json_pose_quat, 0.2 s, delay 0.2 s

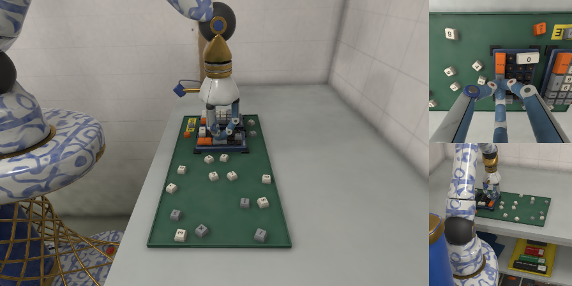R 543 42 54, 0 -1 -100, 50 86 -1, 0, tips 0 -7 147, 7 4 147, -6 4 147. Base. Camera 554 -497 372, -4 84 -54, 100 3 -3
{"arm": {"position": [0.543, 0.042, 0.054], "rotation": [0.001, 0.261, 0.965, -0.005], "gripper": 0.000, "thumb": [0.000, -0.007, 0.147], "index": [0.007, 0.004, 0.147], "middle": [-0.006, 0.004, 0.147]}, "base": [0.000, 0.000, 0.000]}

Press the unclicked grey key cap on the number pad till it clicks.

{"arm": {"position": [0.543, 0.041, 0.050], "rotation": [-0.002, 0.261, 0.965, -0.006], "thumb": [0.000, -0.001, 0.142], "index": [-0.003, -0.002, 0.140], "middle": [0.004, -0.002, 0.141]}}
